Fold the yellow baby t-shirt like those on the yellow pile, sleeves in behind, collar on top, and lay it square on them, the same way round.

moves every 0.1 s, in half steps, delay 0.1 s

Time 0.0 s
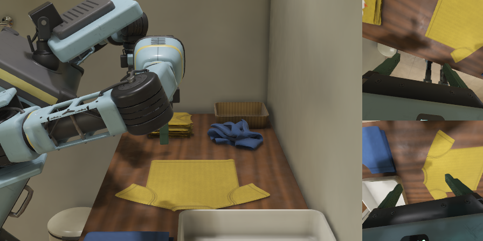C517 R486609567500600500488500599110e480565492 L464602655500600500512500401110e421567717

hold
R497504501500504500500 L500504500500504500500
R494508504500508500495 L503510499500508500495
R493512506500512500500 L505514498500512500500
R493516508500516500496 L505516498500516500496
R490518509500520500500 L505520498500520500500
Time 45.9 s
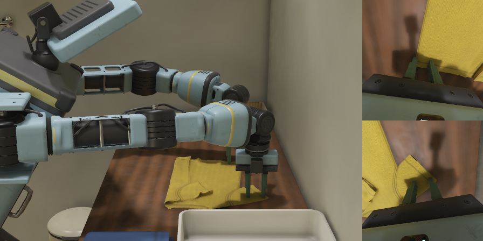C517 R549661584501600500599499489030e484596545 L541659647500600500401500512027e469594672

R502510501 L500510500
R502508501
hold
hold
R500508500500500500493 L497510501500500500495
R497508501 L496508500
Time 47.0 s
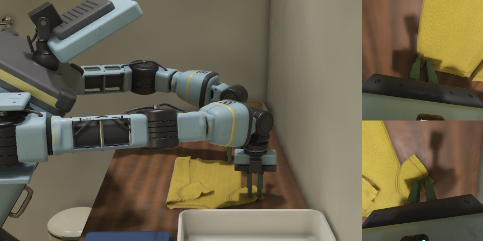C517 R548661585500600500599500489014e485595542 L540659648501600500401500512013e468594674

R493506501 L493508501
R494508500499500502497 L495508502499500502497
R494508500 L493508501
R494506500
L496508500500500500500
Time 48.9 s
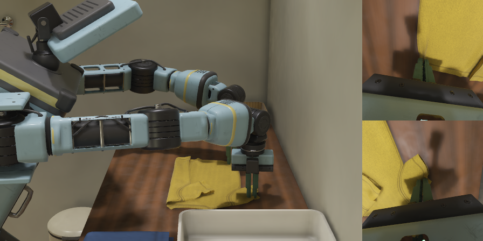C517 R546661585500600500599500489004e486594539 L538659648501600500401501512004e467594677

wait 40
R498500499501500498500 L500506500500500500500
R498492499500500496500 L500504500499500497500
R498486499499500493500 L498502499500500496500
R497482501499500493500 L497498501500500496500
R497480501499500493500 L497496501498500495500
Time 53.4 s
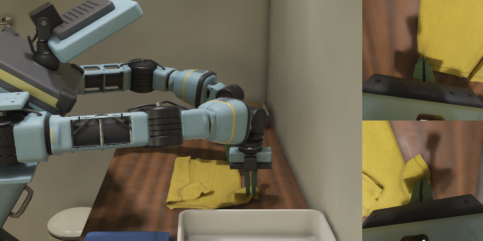C517 R545659585504600499599496489004e487591535 L538659648503600500401503512004e466593678

R494480500499500491500 L498492499499500493500
R491478501500500489500 L498492499499500491500
R489478500500500489500 L496490499499500491500
R485478500499500491500 L496492500499500491500
R483480500499500491500 L495492502497500490500
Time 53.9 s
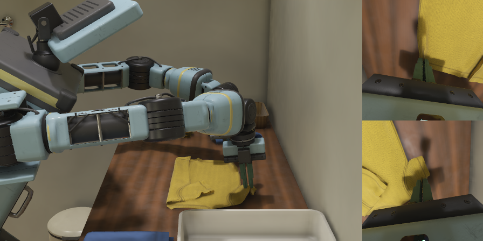C517 R543653585513599499598487489004e487585529 L537656648510599499401510512004e464592683

R480480501498500488500 L493492501498500488500
R478480502499500487500 L491490501499500487500
R474480500499500487500 L489490500499500487500
R471484501498500488500 L485490500498500484500
R469486503498500488500 L483492500498500484500
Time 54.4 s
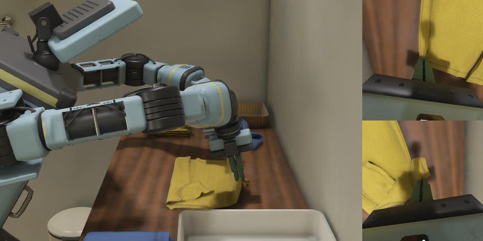C517 R537648585525597497596475489004e487578522 L535654648522598497403522511004e459591690

R467488502499500487500 L482494501498500484500e471490534
R465492501499500487500 L483496500496500483500
R465494501499502487500 L485498500496500483500
R464498503497502486500 L484502502498500484500
R466500504497500486500 L485502500499500482500
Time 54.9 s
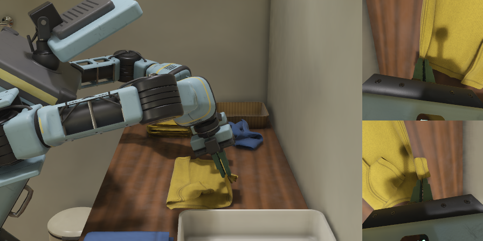C517 R528645586537593496592463489004e486571519 L531653649537593495408538510004e452590699

R464504503499500487500 L485504500499500482500
R465508501499500487500 L485504500498500484500
R469510503498500488500e496486511 L487504501497500486500
R471512501498500488500 L489504500499500487500
R473514502498500488500 L491504501498500488500
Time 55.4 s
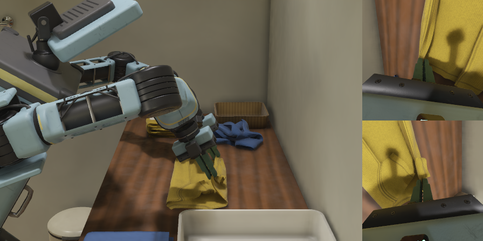C517 R519646587548588494587452490004e485567520 L527654649551586494415551510004e446592706

R473516502498500488500 L492504499498500488500
R477516499498500488500 L494504500497500490500
R480518501498500488500 L494504500499500491500
R484518502499500491500 L496502500499500491500
R487518501499500491500 L496504500499502493500
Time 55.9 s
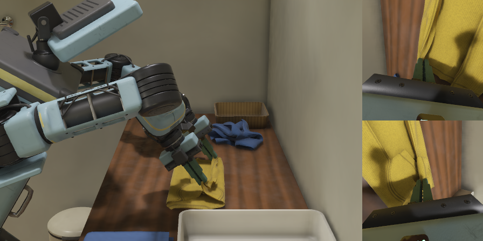C517 R512651587557582493581442491004e485567524 L525655649559580493420560509004e442594709

R487516499499500491500 L496502500500500494500
R488516502499500491500 L496504499500500496500e497498503
R491514501499500493500 L498504499500500496500
R494514500498500495500 L499502502500500496500
hold
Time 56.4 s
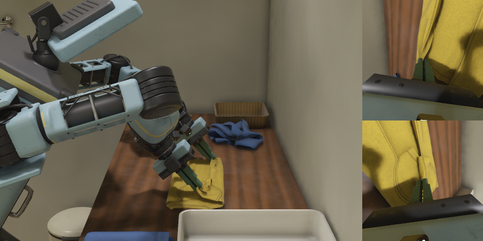C517 R509655588563577493577437491004e485570528 L524656649563577492424564509004e441595710

R500502500501500498500
R500500500
hold
hold
R496500500 L496500499501500498500
R489498500 L494498500500500496500
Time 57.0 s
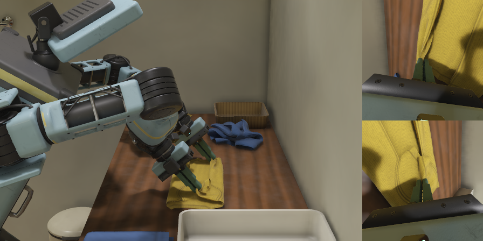C517 R509656588564576493576436491004e485571529 L524656649564577492424564509004e440595710

R485498500 L493498501500498496500
R484500502 L493500501500500496500
R487500501 L494500500499500497500
R489500500 L496500500
R494500500
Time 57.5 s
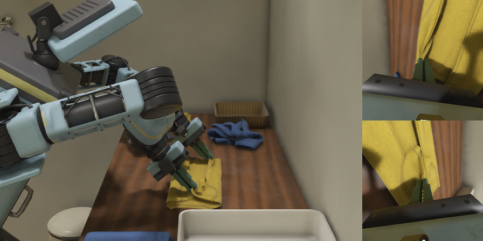C517 R506656588564577493576436491004e485570530 L522655649567574492426567508004e438596711

hold
hold
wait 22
R499498502500500500506 L500496500500500500507
R497494501500500500518 L498492499500500500519
R498492499499500502500 L497492501501500503500
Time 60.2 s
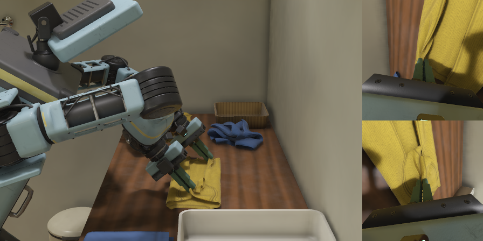C517 R505655588564577493576436491009e485570530 L522655649566574492426567508005e438596711

R498494499500500504500 L497494501500500504500
R496496500502500512500 L496496500501500509500
R494496500501500518500 L494498500502500516500
R491498501504500523500e501496481 L491500501504500523500
R487504501503500529500 L488504502505500530500
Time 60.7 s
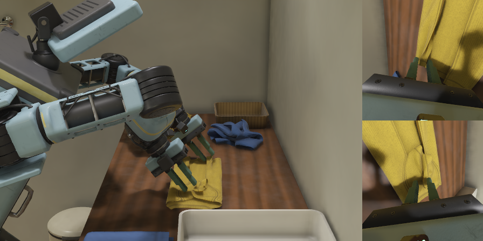C517 R504654588558581493581442491022e485569527 L521654649561579493422561509023e439594711

R484506502504500532500 L486506503506500535500
R480506501504500534500 L480508503505500536500
R476504501502500533500 L478506502503500536500
R473502502503500531500 L473504502504500534500
R471498503503500529500 L471500503504500532500
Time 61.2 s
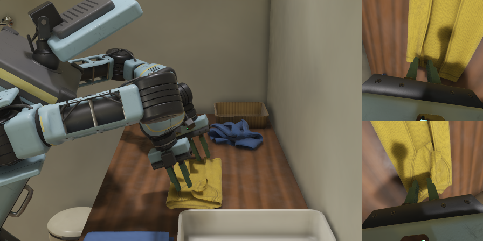C517 R499655588532595496594468489022e486571521 L516655650534594496407534511023e445589706

R471494501503500529503 L471496503503500531500
R472486500502500527500 L469488503502500527500
R477478499504500523505 L470480501503500525506e507480492
R482470497503500519500e498490484 L473472502503500520500
R489466496500500515500 L478470502503500514500
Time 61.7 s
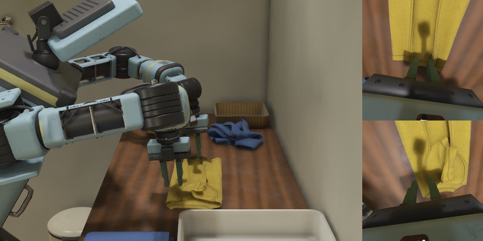C517 R491652589507600499599493489028e487574516 L508653650507600499401507512026e448586703

R494476498 L485480500501500507500
R498494499
hold
hold
hold
hold
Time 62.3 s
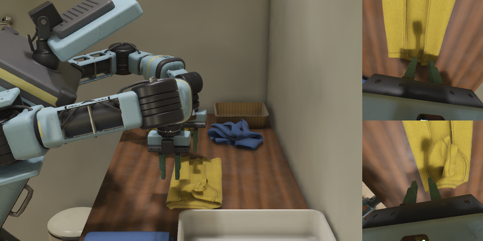C517 R490647588500600500599500489028e486572515 L505648650500600500401501512029e449584703

R513500501500514500500
R523500501502528501500
R528502500502534501500
R528502500500534500497
R526502500500534500500
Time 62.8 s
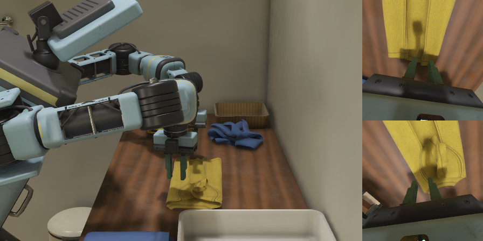C517 R495648588500600500595500469028e486573514 L505648650500600500401501512029e449584703

R528502500500536500500
R528502500500538500500
R527502502500536500500
R525504502500536500500
R526504500500536500500
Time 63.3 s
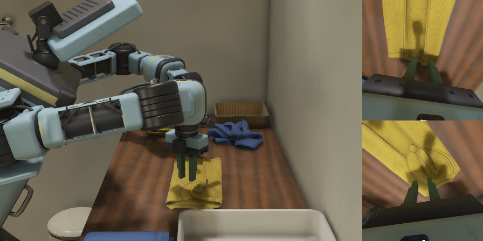C517 R502648588500600500579500439025e487574516 L505648650501600500401501512029e449584703

R526504500500536500500
R523504501500536500500e499496508
R523506501500536500500
R523506501500536500500
R523506501500538500500
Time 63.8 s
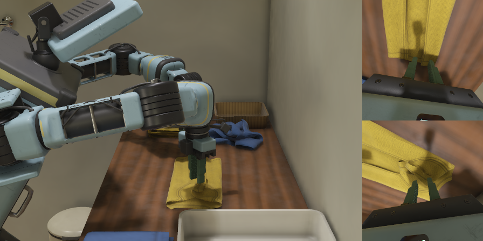C517 R509650588499600500554500416025e487574518 L505649650501600500401501512029e449584703

R523508501500538500500
R523510501500538500500
R522512500500536500500
R520514499501534498500
R517514500501532498500
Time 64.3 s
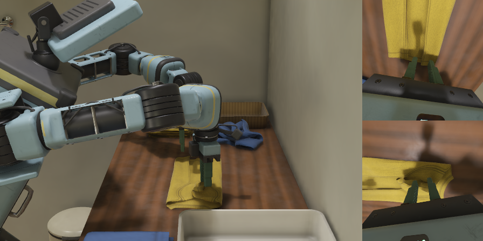C517 R515652588499600500521500402025e487576520 L505648650501600500401501512029e449584703

R514514502500528500500
R510514502500524500500
R504514501500518500500
R500512500500514500500
R498512499500512500500
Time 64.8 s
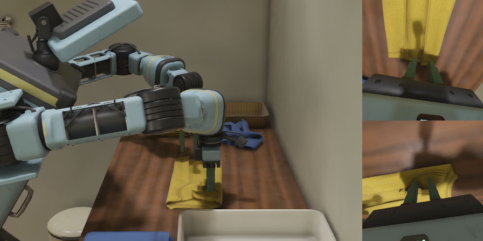C517 R518656588499600500498500400025e487578522 L505648650501600500401501512029e449584703

R496512500500508500500
R489510500
R483506500500500500497
R479502498
R477500499
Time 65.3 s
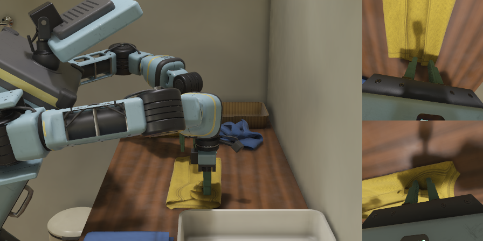C517 R515659588500600500494500400022e487579521 L505648650500600500401501512029e449584703

R474500500
R472500500
R472500500e497484501
R474500500500500500503e497484501
R471498501e499492497
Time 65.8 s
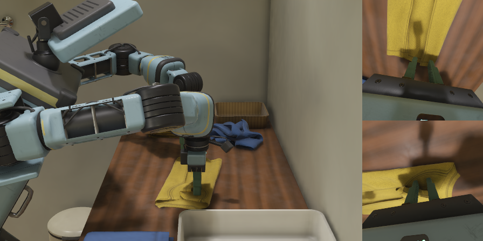C517 R508659588500600500494500400022e487576520 L505649650500600500401500512029e449584703

R472500500
R474500500500500500497
R474500500
R474496500
R475494498
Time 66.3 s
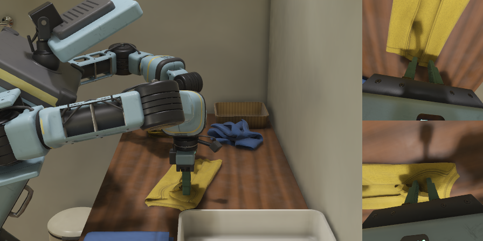C517 R500658589500600500494500400022e487574519 L505649650500600500401501512029e449584703

R478488500
R485482500
R493474501500500500503
R500472500
R503482499
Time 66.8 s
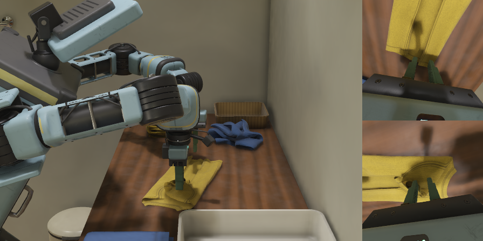C517 R496653589500600501494501400025e486571518 L505648650500600500401501512029e449584703

hold
hold
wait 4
R505498493499506502500 L494496489500492500500
R509498484501510503500 L486494477499484502500
R512496477503514503500 L480492468497480501500
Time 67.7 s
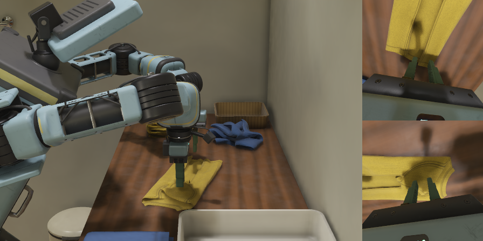C517 R497652588499600500492500400025e486570517 L504648649501600500400501509029e449584703

R512496475503516503500 L480490464498478499500
R514496476503516503500 L479490461498478499500
R515498474503516503500 L478492459498476499500
R513500473500516504500 L475492455496472499500
R510500474500514504500 L474492453496472499500e512490486
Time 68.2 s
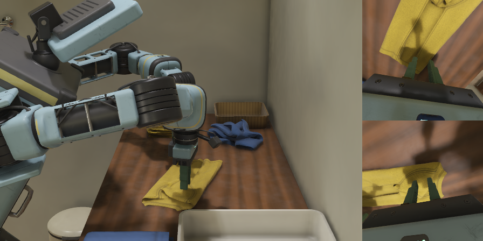C517 R500651582497600503478502403025e485570509 L498646640501600498401501489029e450583701

R509498478503510503500 L474494451496472500500e516484483
R507500481503506503500 L473496448497470501500e519488480
R505500483 L474496446498468499500
R502504486501500503500 L475496445498468499497
R501506487504500501500 L477498445498468499500
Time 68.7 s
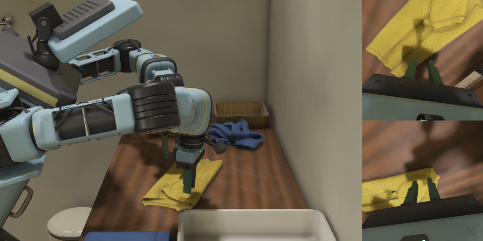C517 R502651576494600505470503405025e485571503 L491644626503600496408501461029e454580696

R500508489e498500488 L477498445498468499500
R500510489501500503500e499500493 L477500445498468499500
R499510493 L479500446498470499500
R498510495 L481504445498470499500
R497508497502500501500 L483504446501470498500
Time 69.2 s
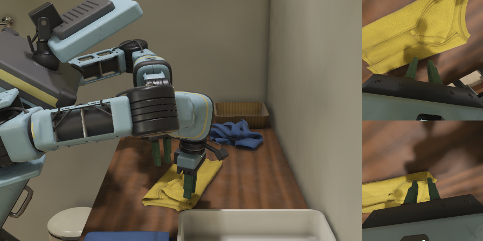C517 R502653573492599507470504405025e484572500 L485644611505600496423502436026e461579687

R497510497 L482508448501472498500
R499508497 L483510450498472499500e522498455
R498504499 L485514451498474499500e521496453
L488514454501476498500
R500502500 L487516456501478498500
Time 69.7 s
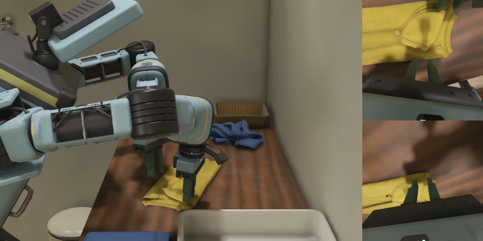C517 R501655572491599508470505405025e484573500 L480647597508600498443503418026e467578673

L489516459501478498500
L492516462501480498500
L493516465501482498500
L494516467501484498500
L495514470501486498500
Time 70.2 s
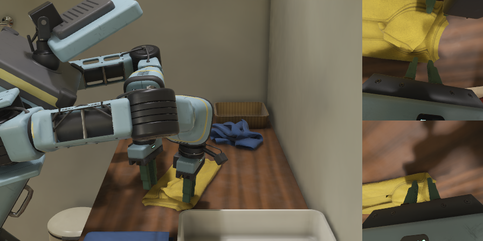C517 R501655572491599508470505405025e484573500 L477651586510600501460505408026e471580661

L495512474501486498500
L496512479500488500500
L497508486
L500502496
hold
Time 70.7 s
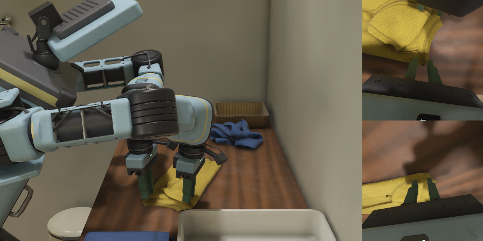C517 R501655572491599508470505405025e484573500 L476654579511599502471505405026e473582653

hold
R500504500 L500504500
R499512502 L500510500
R497518501 L502518501
R497522501499500497500 L503520499
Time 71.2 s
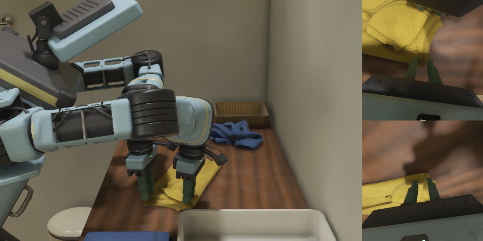C517 R501656572492599508470505405025e485574500 L476655579511599502470505405026e473583653

R497522501 L503520499501500503500
R499518502 L502518501
R499514502 L502516501
R499512502 L502512501500500500497
R500510500 L502510501499500502509
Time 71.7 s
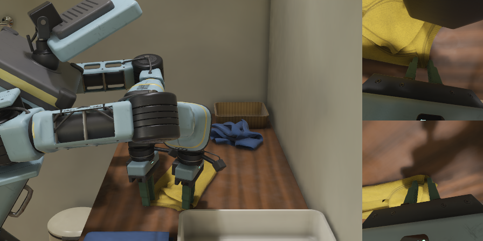C517 R501660573493599508470505405025e485576501 L477659579510599503470506405026e473586652

R500508500 L500508500
L500506500
R500506500
hold
L502506501498500499490
hold
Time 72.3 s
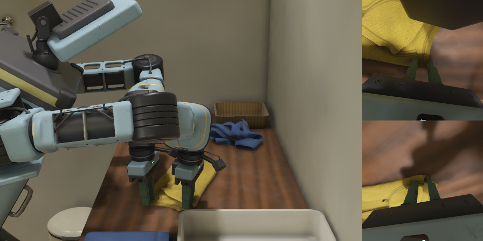C517 R501660573493599508470505405025e485576501 L477659579509600503470506405025e473586652

L500506500
L498506499500500500509
hold
hold
hold
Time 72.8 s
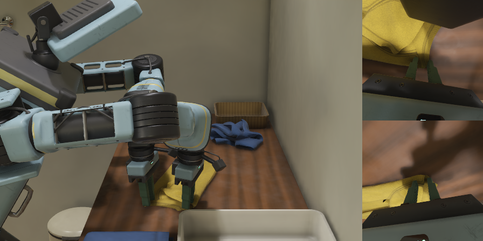C517 R501660573493599508470505405025e485576501 L477659579510599503470506405025e473586652

hold
R500506500500500500494 L501506503499500502494
hold
R501506503499500502495 L502506505500500500493
R500506504 L502506505
R500506504499500502495 L502506505500500500496
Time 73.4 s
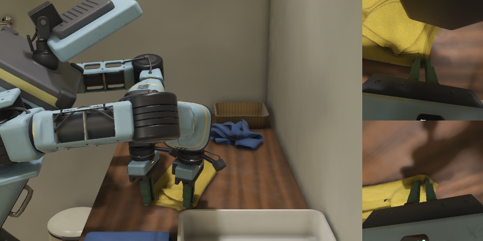C517 R501660574493599508470505405014e485576501 L477659580510599503470506405014e473586653

R502506505 L501506507
R502506505498500499497 L501506507499500502497
R502508505 L503506508
R500506504 L503506508
hold
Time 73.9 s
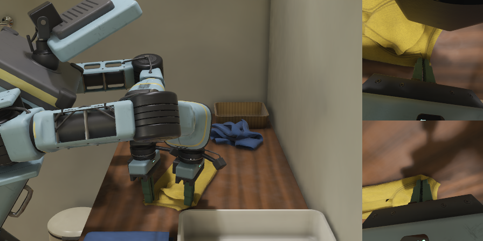C517 R502660575494600507469505405003e486576503 L477659581509600503470505405005e473586654

R501506503
L500506504
hold
R499508502
hold
R500506500
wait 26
R499508502
hold
R500506500
hold
hold
hold
hold
hold
hold
hold
hold
hold
hold
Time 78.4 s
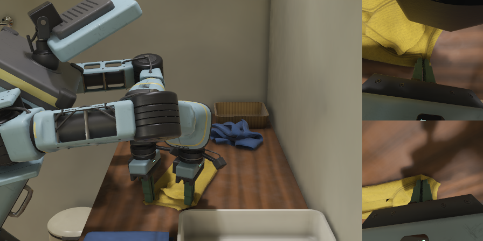C517 R502660575494600507470505405003e486576503 L478659581509600503470505405005e473586655

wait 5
R500508500
hold
R500506500
hold
hold
R500496500499500502500 L501494503498500499500
R499486502 L500484504
R501478503499500502500 L501478503498500499495
R501474503497500501495 L501474503496500499500
R503470503497500501500 L502470505496500499500
R501470507497500501500 L501470507496500499500
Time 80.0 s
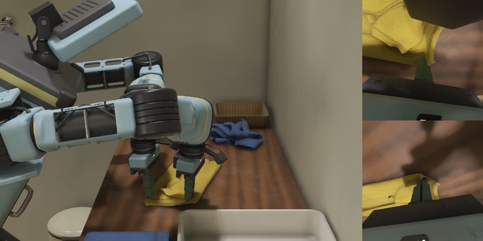C517 R502656575493600506469504405002e485574504 L478654582510600501470504405000e473584657

R500482504497500501500 L500482504
hold
R500500500
R500500500
L500500500
L500500500500500500515
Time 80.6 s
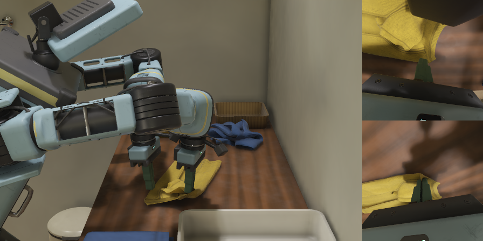C517 R502652576492600504469502405002e485572505 L478650583510599499470502405000e472582659

L501504498502500501500
L501510498506500502530
L501514496507500503500
L501516496506500500505
L501520496504500500500
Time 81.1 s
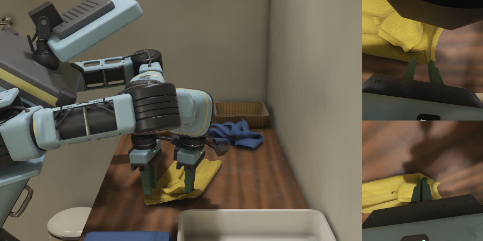C517 R502652576492600504469502405002e485572505 L478653582509600503470505405033e473582657

L503522497502500501500
L503524497
L501526498
L501526498
L503526499
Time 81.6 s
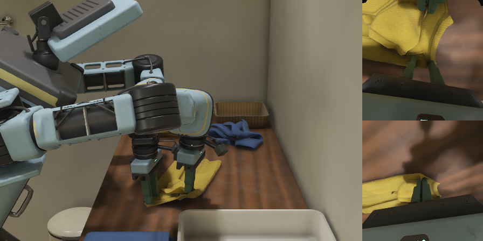C517 R502652576492600504469502405002e485572505 L479659582509600504470507405033e473586655

L502524501
L502516501502500501503
L500512500502500501503
L500508500
hold
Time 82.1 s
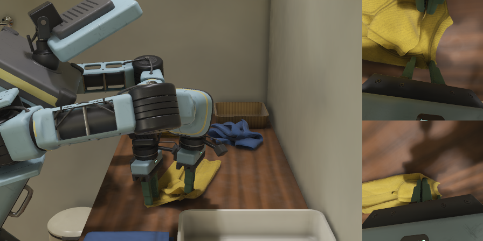C517 R502652576492600504469502405002e485572505 L479659582509600504470506405035e473587655

hold
L499508502502500501493
L501508503
L502508505500500500494
L501506507
L501506509502500501495
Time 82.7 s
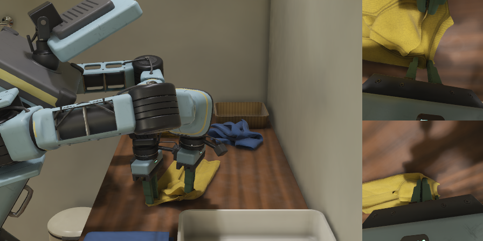C517 R502652576492600504469502405002e485572505 L479659582509600504470506405024e473587655

L503506510
L501506507500500500494
L501506507
L501506507500500500495
L501506509
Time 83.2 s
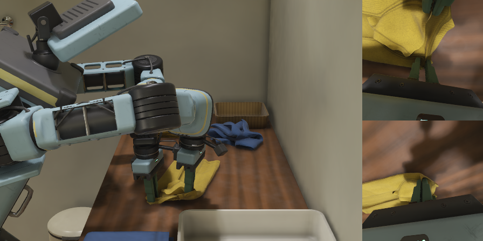C517 R502652576492600504469502405002e485572505 L479659584509600504470507405011e473587656

L501506507500500500496
L501506507
L501506507
hold
hold
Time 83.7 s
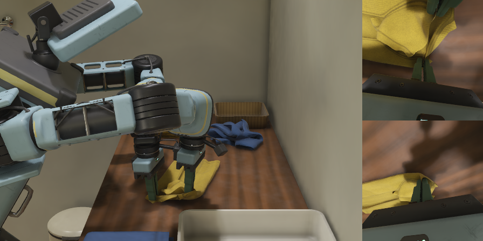C517 R502652576492600504469502405002e485572505 L480659585509599504470507405007e473587658

L500508504
hold
hold
L499506502
hold
hold
hold
hold
hold
hold
hold
hold
hold
hold
hold
L501508503
hold
L499506504
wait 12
L501508503
hold
L499506502
hold
